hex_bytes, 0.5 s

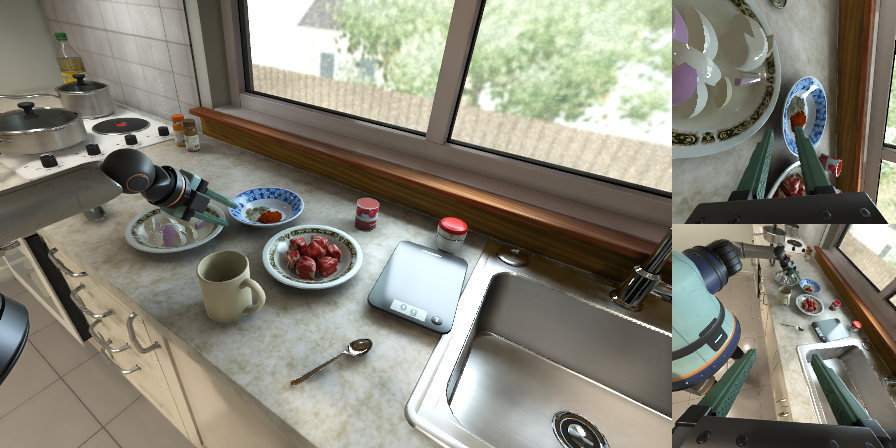R 170 95 -27, -41 66 63, 76 -13 64, 80. L -210 390 600, 38 69 61, 39 -72 57, 30. Camera 456, 3 56 83, 100 -6 0

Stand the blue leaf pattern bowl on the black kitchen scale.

8008008008008008000007AE7ECA2E800800800A01
